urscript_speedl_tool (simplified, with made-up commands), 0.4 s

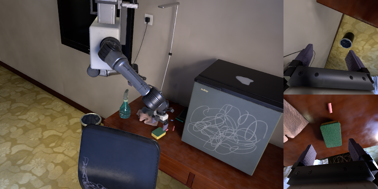R 213 1014 1292, 0 100 0, 70 0 -71, 94. L 5 934 1795, 2 85 52, -50 46 -73, 94. Base. Camera 1867, 4 51 86, 100 -8 0

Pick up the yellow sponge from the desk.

right: speedl(in_tool([-0.006, 0.007, 0.040, 0.00, 0.00, 0.00]), a=5)
right: rq_move(0)
left: speedl(in_tool([0.000, 0.000, 0.000, 0.00, 0.00, 0.00]), a=5)
left: rq_move(0)
set_base([0.001, -0.001, 0.000])
